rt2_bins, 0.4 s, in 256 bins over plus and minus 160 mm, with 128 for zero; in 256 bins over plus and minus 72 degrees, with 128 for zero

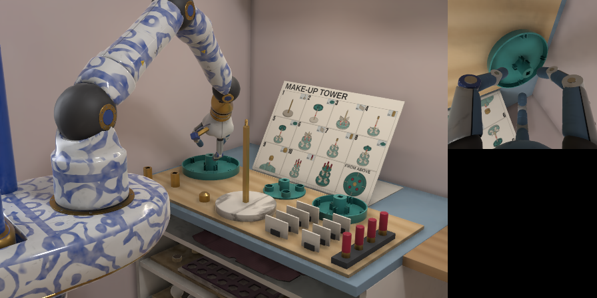R 604 347 104, 21 53 -82, 31 76 57, 57, tips 0 -36 147, 32 18 147, -32 18 147. Camera -367 -973 626, 58 76 -31, 79 -61 0

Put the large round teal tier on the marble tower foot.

0 142 151 134 128 128 127 152 128 128 128 128 128 128 128 128 128
